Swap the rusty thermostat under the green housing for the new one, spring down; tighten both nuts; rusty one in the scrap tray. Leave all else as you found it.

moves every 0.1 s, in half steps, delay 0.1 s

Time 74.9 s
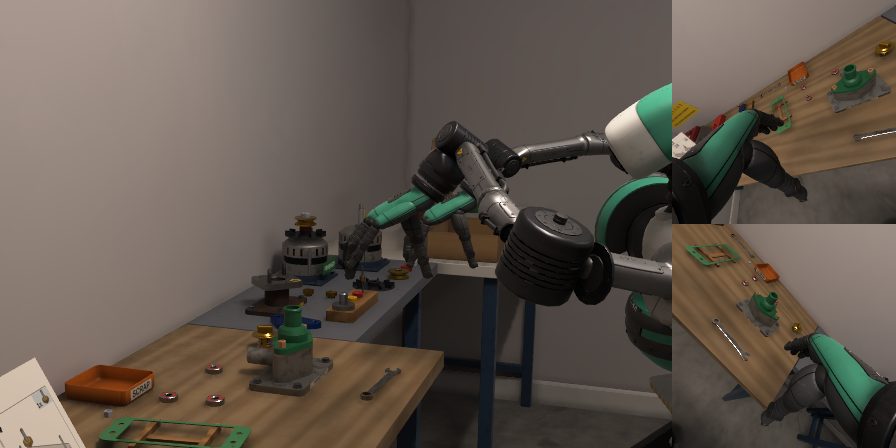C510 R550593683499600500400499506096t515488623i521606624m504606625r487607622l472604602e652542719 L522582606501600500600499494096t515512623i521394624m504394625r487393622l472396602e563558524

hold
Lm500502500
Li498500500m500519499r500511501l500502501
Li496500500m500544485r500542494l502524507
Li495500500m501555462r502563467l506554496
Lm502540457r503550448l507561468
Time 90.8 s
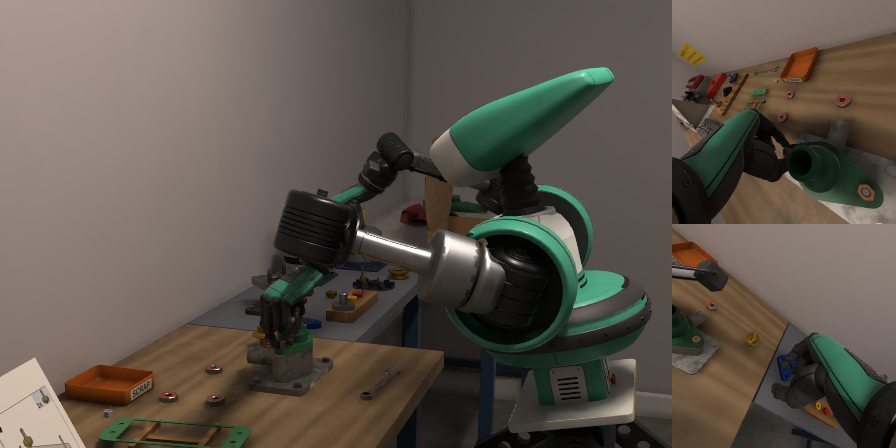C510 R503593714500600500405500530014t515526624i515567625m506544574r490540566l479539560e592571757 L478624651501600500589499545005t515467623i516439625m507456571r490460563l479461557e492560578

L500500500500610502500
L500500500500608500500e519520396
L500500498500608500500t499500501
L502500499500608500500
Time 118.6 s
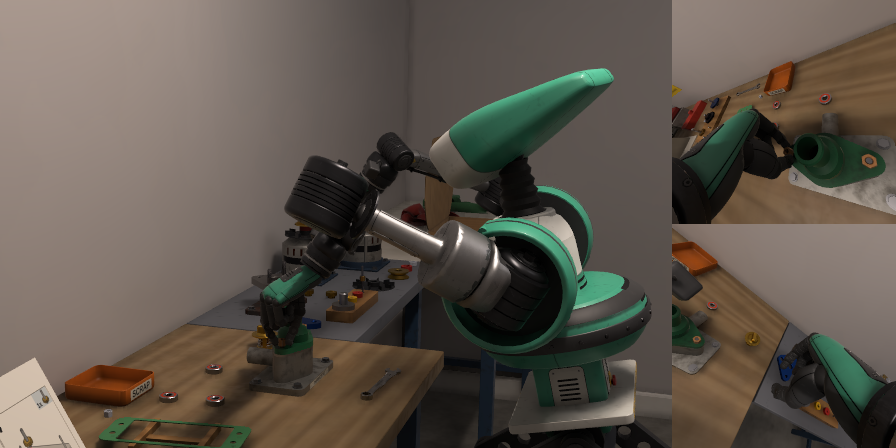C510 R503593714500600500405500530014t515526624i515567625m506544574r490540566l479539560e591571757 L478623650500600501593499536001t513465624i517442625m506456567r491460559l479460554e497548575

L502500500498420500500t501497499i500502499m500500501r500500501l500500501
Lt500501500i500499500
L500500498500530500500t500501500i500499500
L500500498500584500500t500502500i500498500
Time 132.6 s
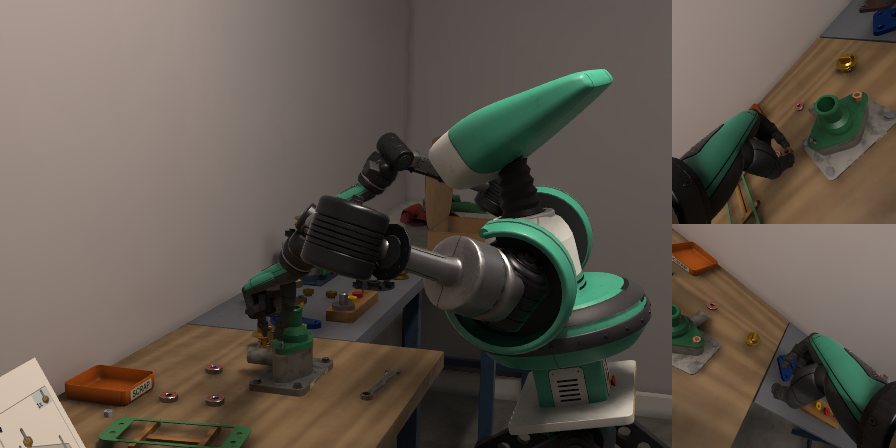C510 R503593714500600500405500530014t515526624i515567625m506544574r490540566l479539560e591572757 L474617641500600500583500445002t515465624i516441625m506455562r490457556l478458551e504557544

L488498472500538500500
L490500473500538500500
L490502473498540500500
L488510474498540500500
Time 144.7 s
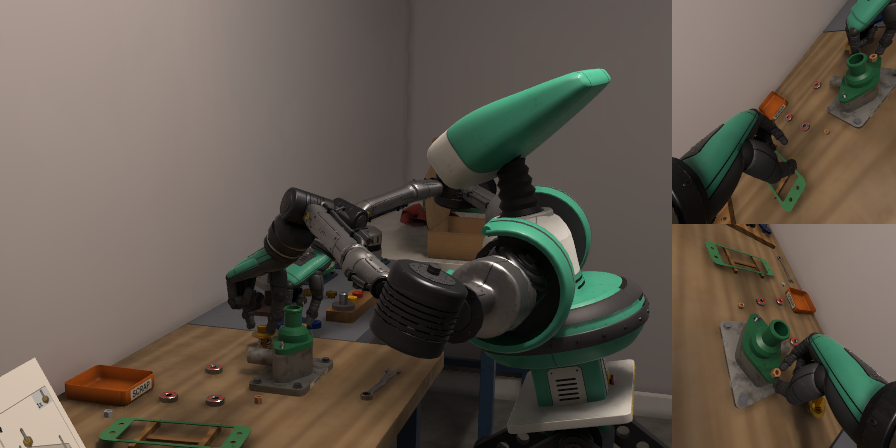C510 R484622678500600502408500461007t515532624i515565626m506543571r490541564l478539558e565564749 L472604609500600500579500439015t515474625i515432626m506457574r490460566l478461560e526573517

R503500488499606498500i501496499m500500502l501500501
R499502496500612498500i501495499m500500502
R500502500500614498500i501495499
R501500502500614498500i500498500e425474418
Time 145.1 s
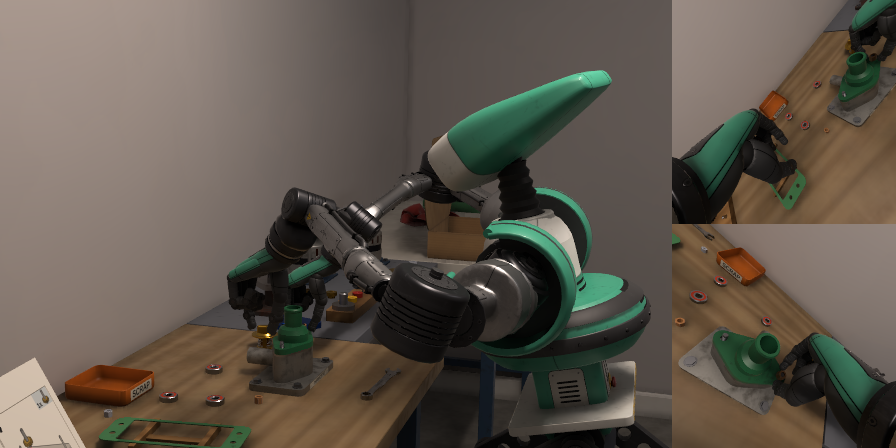C510 R485622676500600500406500535008t515531624i515564625m506543573r490541566l479539560e554560740 L472604608500600500579500439015t515474625i515432626m506457574r490460566l478461560e526573517

R501500502501616496500e432474414
R500500500501616496500t502505499i500496499m500500499l500500499e444462406
R499500498502598499500t504511498i501491498m500500497r500500497l500500497e463456415
R497498497502568499500t507514497i501489496e481462436
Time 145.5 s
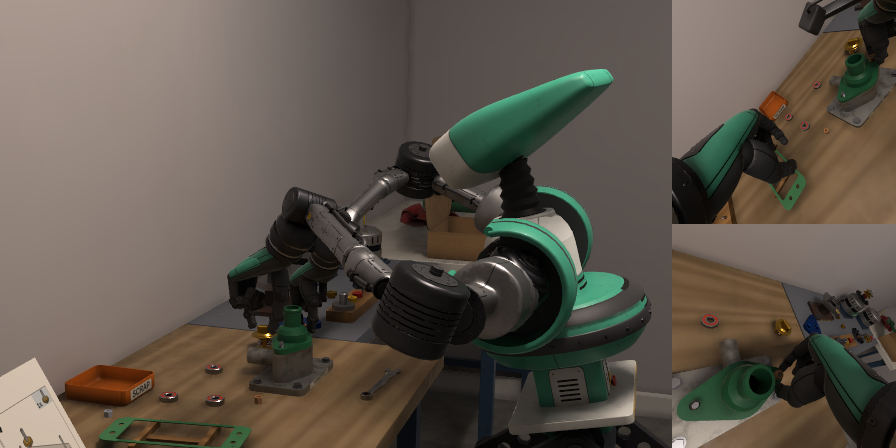C510 R486622677500600499463501593008t509529624i516561625m506543574r490541566l479539559e541554723 L473604609500600500579500439015t515474625i515432626m506457574r490460566l478461560e526573517

R494498499500514500500i501491497m500500497r500500497l501500497
R494498499498448501500m500500497r500500497l501501498e524480520
R494498499498402501500m500500497l501501498
R495498497498386501500m500500497r500500497l500500498
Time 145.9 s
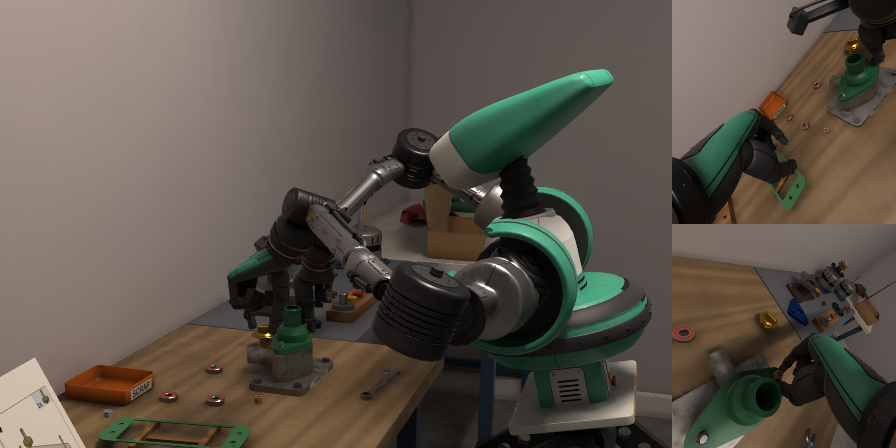C510 R486622677500600501473499596001t506535623i516559625m506544570r490541562l479540556e541548718 L473604608500600500579500439015t515474625i515432626m506457574r490460566l478461560e526573517

R498498493498384501500t506508498i501491497m500500497l500500498
R500498492498384501500i502490497m500500497r500501497l500500498
R500498492496384501500m500500497l500501498
R500498490496382501500i502488496m500500497r500501498
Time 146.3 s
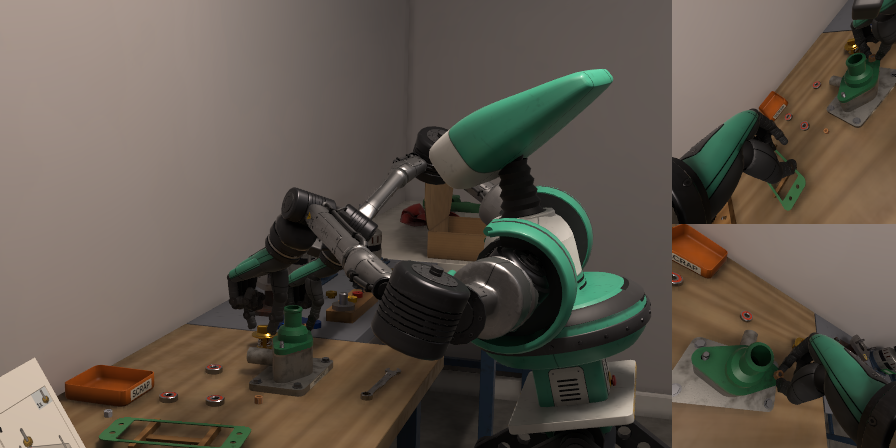C510 R485622677500600501411500546000t512537623i516560625m507544566r490541559l479540553e553549734 L472604609500600500579500439015t515474625i515432626m506457574r490460566l478461560e526573517

R502498490498388501500
R503498486495400503500m500501499r499501499l500501499e542532537
R504498483496410501500
R507496479496428501500t502504499i502488496m500501501r500500501l500500501
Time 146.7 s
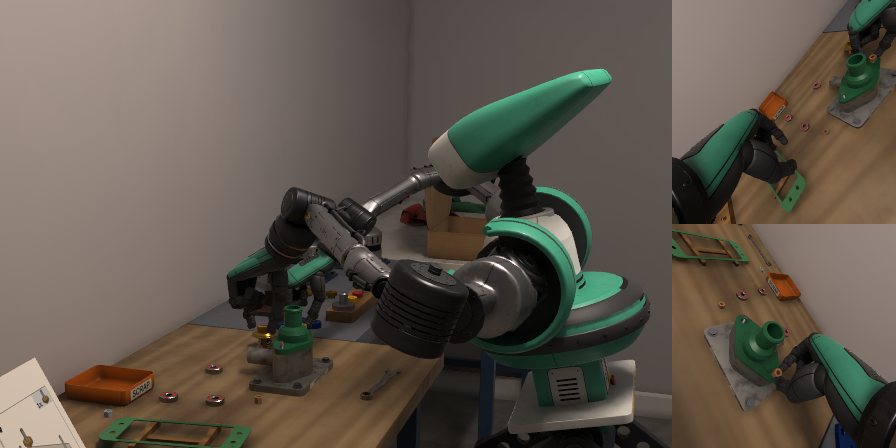C510 R485622679500600502404500471000t514539622i515562626m507544563r490542557l479541552e565557747 L472604609500600500579500439015t515474625i515432626m506457574r490460566l478461560e525573517

R510496476494450501500t501496501i501495498m500500504l501498503
R514496475494496499500t500490503i500501500m500499509r500500505l501497505
R517496473497546497500t500489502i500503500m500499506r500499505l500498506
R517498473499574498500i500503500r500499503
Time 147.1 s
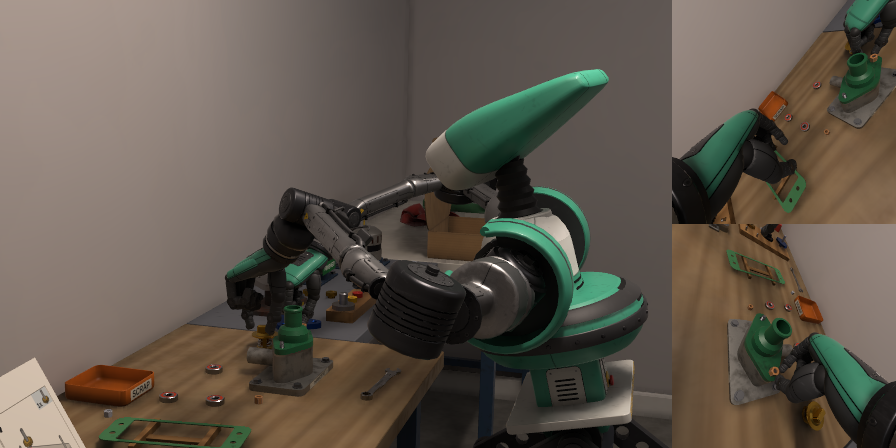C510 R483623679499600501417500444000t515537623i515560625m507544567r490542559l479540554e567561749 L472604609500600500579500439015t515474625i515432626m506457574r490460566l478461560e525573517

R511500480499588498500m500500502r500500502l500501503
R506500485497594497500r500500502l501500502
R502500490497602497500i501496499m499500502
R500500498499610498500i501495499m499500502r500500502
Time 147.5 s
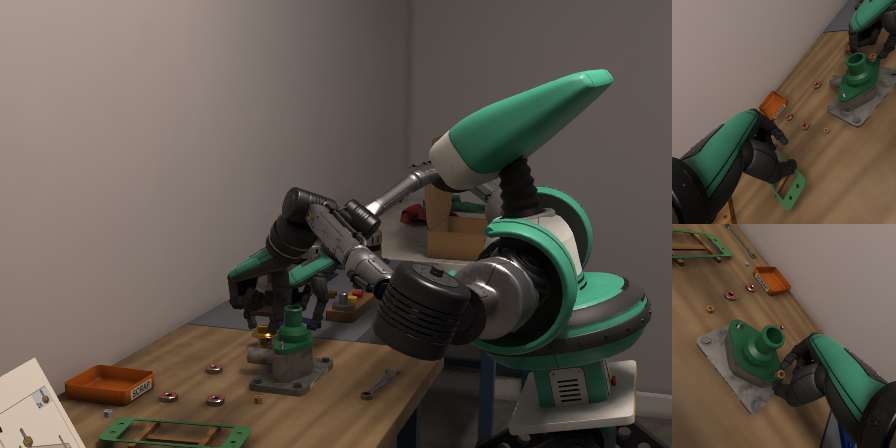C510 R485622676500600501400500502010t515530624i515567626m507543572r490541563l479539559e561554743 L473604608500600500579500439015t515474625i515432626m506457574r490460566l478461560e526573517

R501500502500616498500t500500501r500500502
R500500502503616497500e426482414
R500500502503616497500t500501500i499500500r500499501
R498500500502614499500
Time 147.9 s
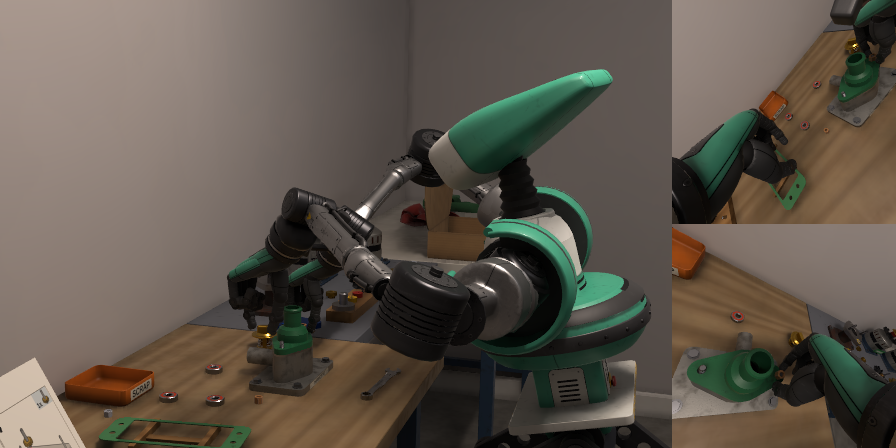C510 R486622677500600500433500574009t513528625i516562625m506543574r490541566l479539560e547549728 L473604608500600500579500439015t515474625i515432626m506457574r490460566l478461560e525573517

R499500498500590498500i500497501
R497498497500556498500e478498462
R495498497500492500500i501495500e507474487
R495498497498430501500t511506500i501496498l500501499e533472526
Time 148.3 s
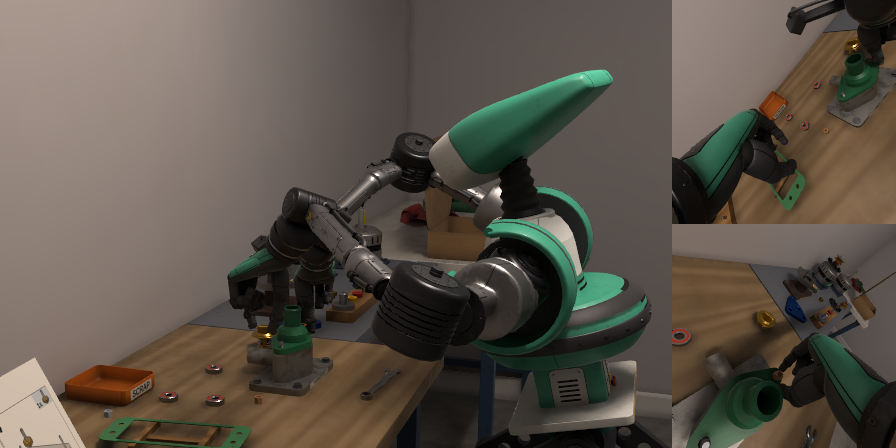C510 R486622677500600500489500599007t505530623i515561626m506543574r490540566l479539560e538550716 L473604609500600500579500439015t515474625i515432626m506457574r490460566l478461560e525573517

R497498497496396501500t510511499i501492497m500500498r500500497l500500498
R499500498498386501500t508513498i501492497m500500497l500500497
R499500496498384501500t506513497i501490497r500500497l501500497
R499500494498386501500t505512497i502489497m500500497r500500497
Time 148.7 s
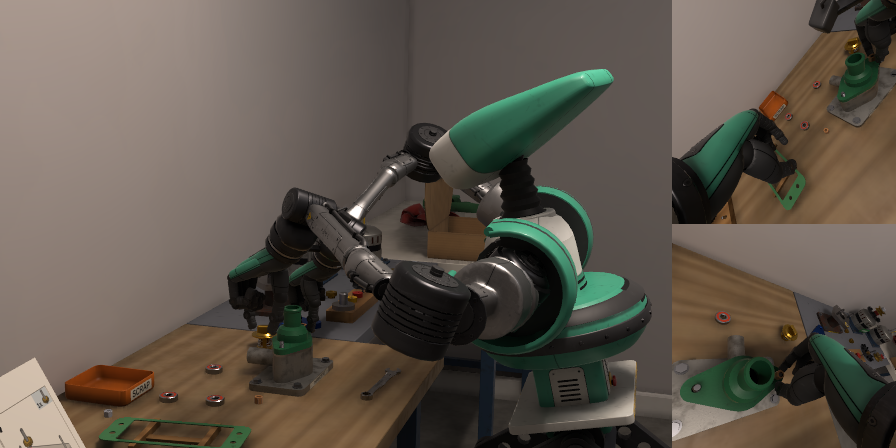C510 R486622677500600500432500573004t511533624i516560625m506544572r490540564l479539558e547547727 L473604608500600500579500439015t515474625i515432626m506457574r490460566l478461560e526573517

R502498492498388501500t504511497i502487496m500500497r500500497l501501498
R502498492496388501500m500500497r500500497l500500498
R502500490496396501500m500500497r500500497l500500498e554536550
R503498486495406503500m500500497r500500497l500500498e534532531
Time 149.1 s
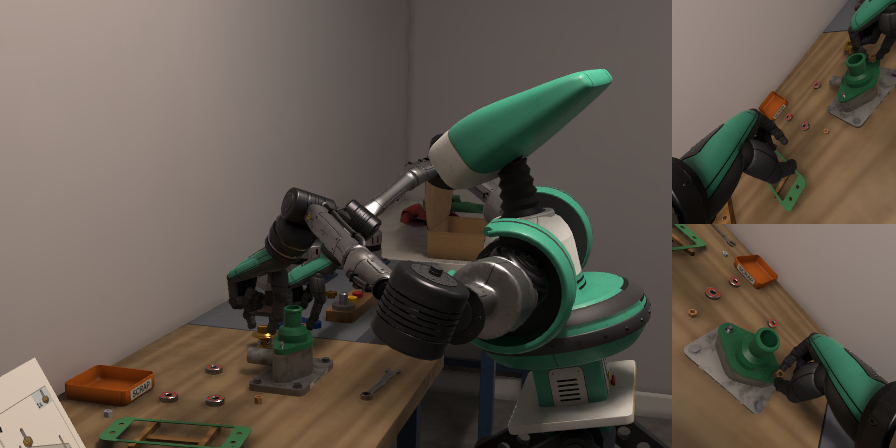C510 R485622677501600502400501501002t515536624i515562626m506544569r491540560l479540555e561554743 L472604609500600500579500439015t515474625i515432626m506457574r490460566l478461560e525573517

R504498483496414501500t501508497i503485495e518530521
R507496479496432501500t501503499i502489496m500500501r500500501l500500501
R510496474494452499500t501495501i501497498m500501503r499500504
R515496473495474497500t500489503i500503500m500500505r499502506l500499505
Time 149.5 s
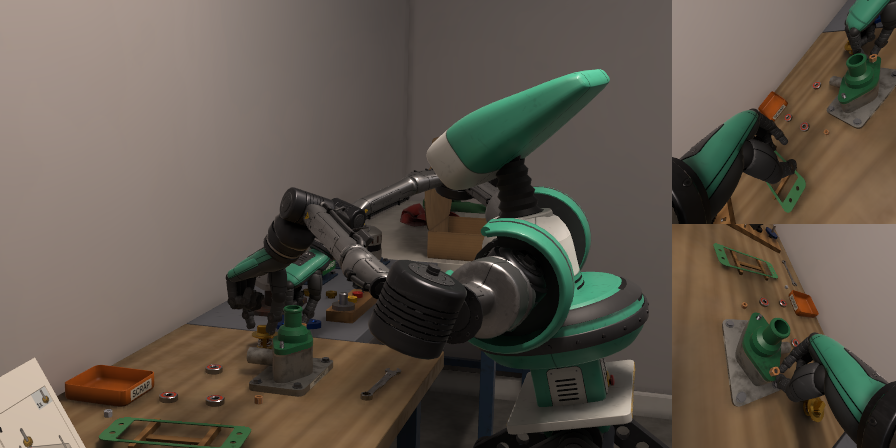C510 R484623679499600502416500445000t515542622i515560626m506544567r491540558l479540553e567560748 L472604609500600500579500439015t515474625i515432626m506457574r490460566l478461560e525573517

Rt500490502i500504500m500500504r499501505
Ri500503500l500500503
R517496473497496497500i500501500m500500502r500500502l500500502
R514496475t500497500i500502500m500500502
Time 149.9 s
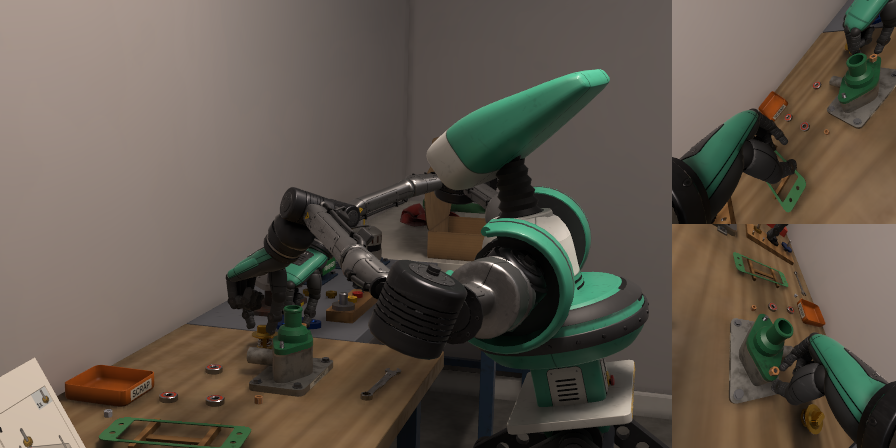C510 R483622679499600501422500437008t515531624i515564625m506544572r490541565l478539558e566562749 L472604609500600500579500439015t515474625i515432626m506457574r490460566l478461560e525573517

R508498485499500498500t500495500i500505500r500500501
R503498495498504500500i500505500m500500501
R509494488497502497500
R516490477m500499501
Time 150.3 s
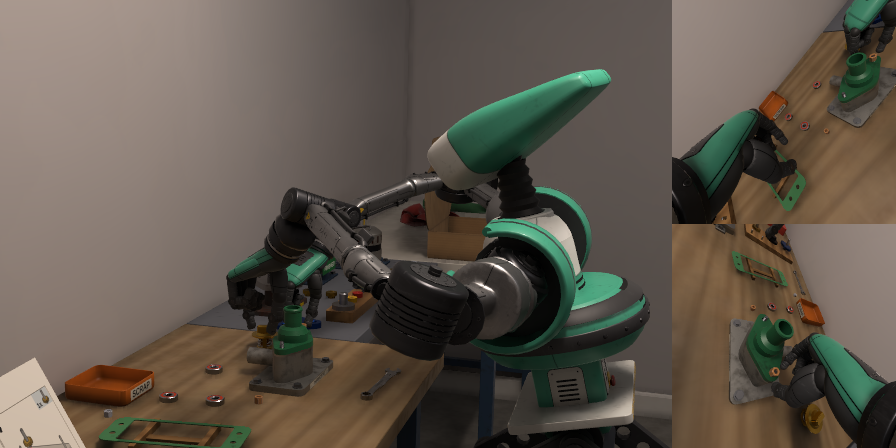C510 R483622679498600502421499439014t515527624i515568625m506544574r490541566l478539559e566562749 L472604608500600500579500439015t515474625i515432626m506457574r490460566l478461560e526573517

R510492484497496497500i500499500
R503498495499492498500
R500504498i500499500
R500508498t500502500i500497500
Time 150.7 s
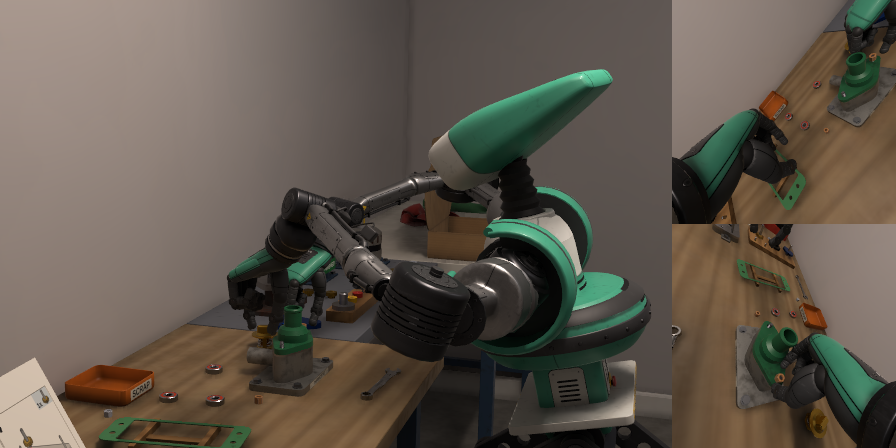C510 R486621676500600500423500437015t515526624i515568626m506543575r490541566l478539559e566562748 L472604608500600500579500439015t515474625i515432626m506457574r490460566l478461560e526573517

hold
Rt500506499i501494499m500500498r500500499l501501499
Rt501511497i502489497m500500497r500500497l501501497
Rt501512497i502488496m500500497
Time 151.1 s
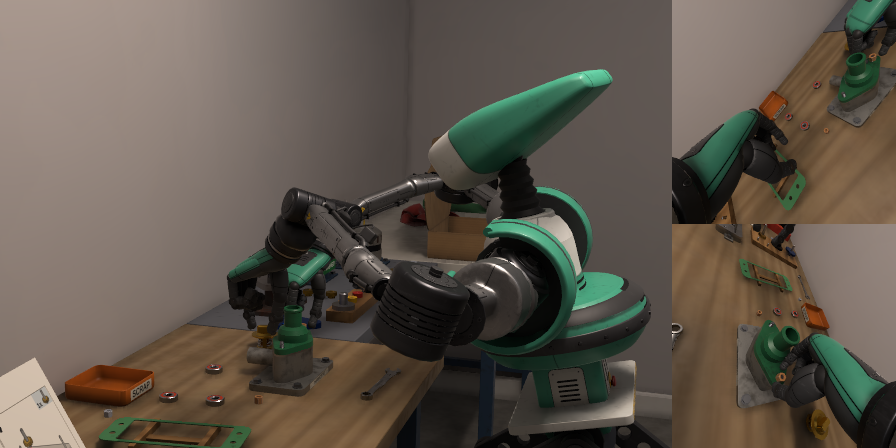C510 R486622676500600500423500436010t515529624i515564625m506543574r490541566l478539559e566562748 L472604608500600500579500439015t515474625i515432626m506457574r490460566l478461560e525573517

Rt501509498m500500497r500500497l501500497
Rt500505499i500497499m500500497r500500497
Rt499505499i500496500m500500497l500500498
Ri500496499m500500497r500500497l500500498
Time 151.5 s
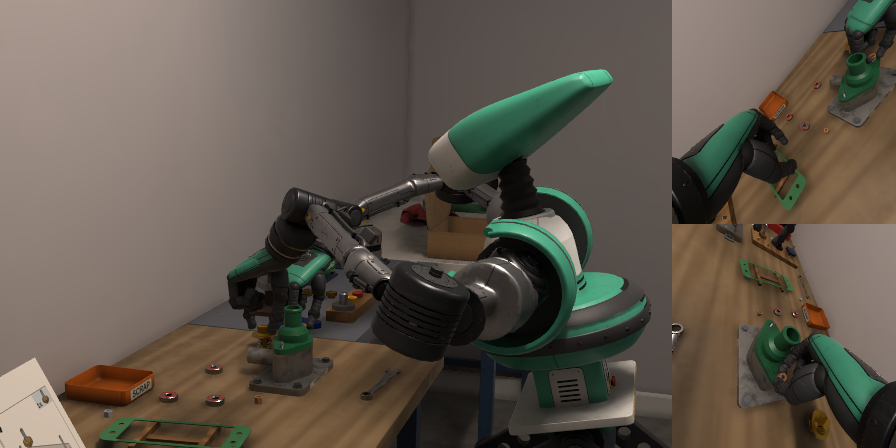C510 R486622676500600500423500436000t516535623i517557623m507543570r490541562l479539556e566562748 L472604608500600500579500439015t515474625i515432626m506457574r490460566l478461560e525573517

Rm500500497l500501498
Rt499504499i501497499m500500497r500501497l500501498
Rt499502499i500499500m500500497
Rt499501500i500501501m500501499r500501499
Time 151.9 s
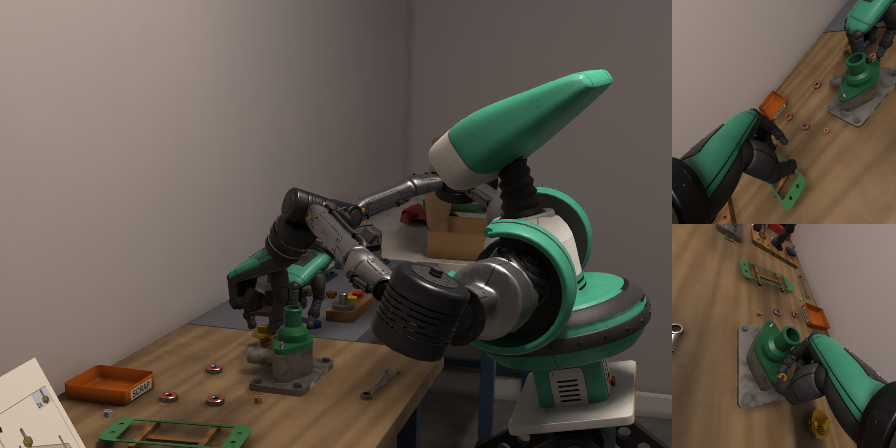C510 R486622676500600500423500436000t516535623i516557624m507543566r490541559l478540553e566562748 L472604608500600500579500439015t515474625i515432626m506457574r490460566l478461560e525573517

R500500502500502500500t498499501i499502501m500501501r500500501l501500501
R500500502500514500500m500500503r500500503l501500502
R499500504500532500500t498499500m500500504r500500503l500499503e503480495
R500500502500556500500t499501500m500500504r500500503l500499503
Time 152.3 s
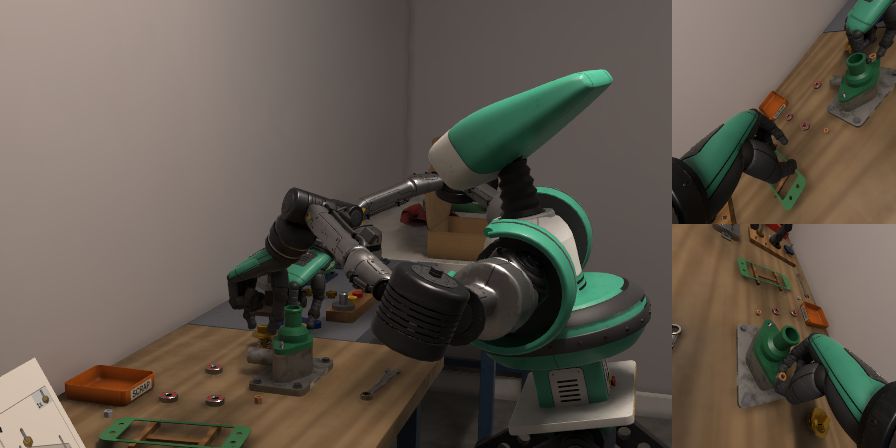C510 R486622676500600500422500437003t516533624i516559625m507544566r490541559l479540553e566561748 L472604608500600500579500439015t515474625i515432626m506457574r490460566l478461560e525573517

R502500500500574498500m500500504r500499503l500499503e487482487
R502500500500584498500
R500502502500590498500t501498500i500501500m499500502r500500502l500500502
R500502502502594499500t501497500i500502500m499500502r500500502
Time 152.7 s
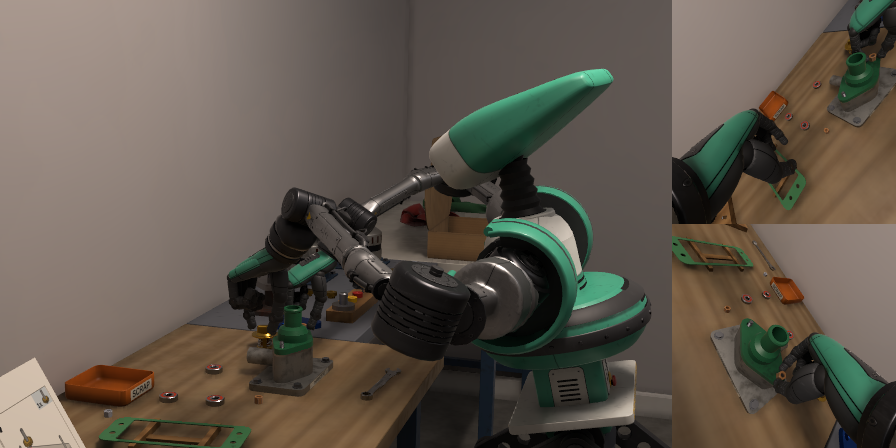C510 R486622676500600500403500476004t514534624i515561625m507544571r490541563l478539557e564557746 L472604608500600500579500439015t515474625i515432626m506457574r490460566l478461560e526573517

R502502500502584499500m500500502r500500502l501500502
R502500500500548498500t500498500i499503500m500500502r500500502
hold
hold
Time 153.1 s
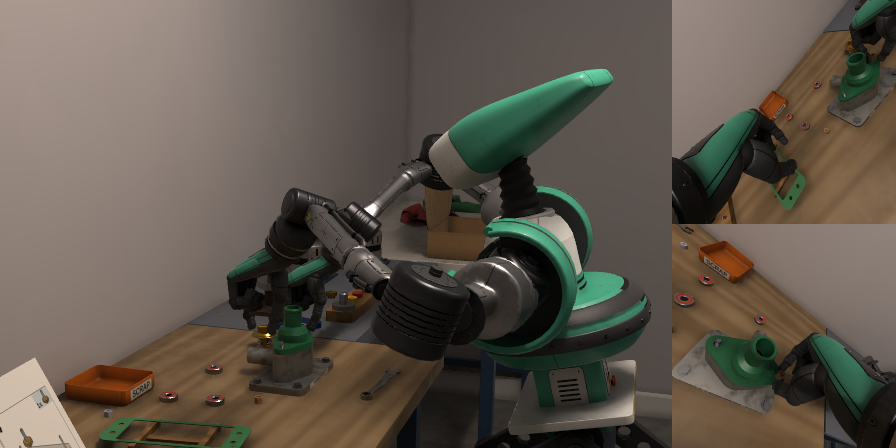C510 R485622676500600500407500537007t515531624i516563625m506544573r490541565l479539559e555553738 L472604608500600500579500439015t515474625i515432626m506457574r490460566l478461560e526573517

R501498502500500500500t500496500i500503500
R500498500i500504500
Ri500503500
hold
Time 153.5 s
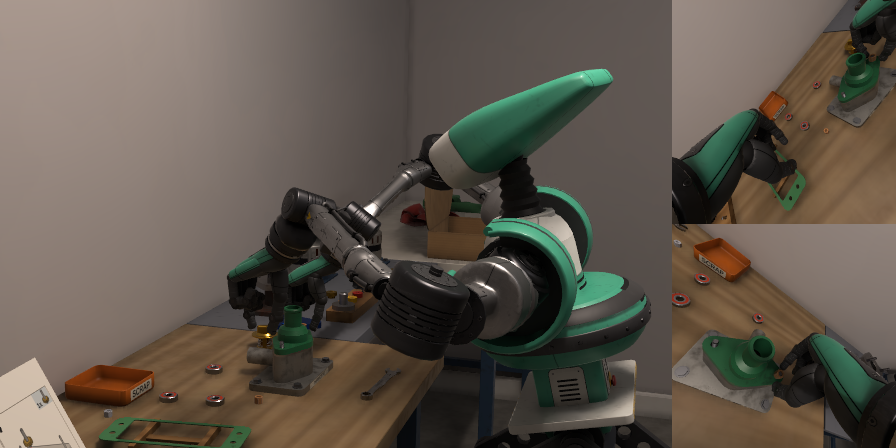C510 R486622677500600500408500538012t515528624i515566625m506544574r490541566l479539559e555553738 L472604609500600500579500439015t515474625i515432626m506457574r490460566l478461560e526573517

hold
hold
R502500500500494500500
R502500499500464500500
R500500498500430502500
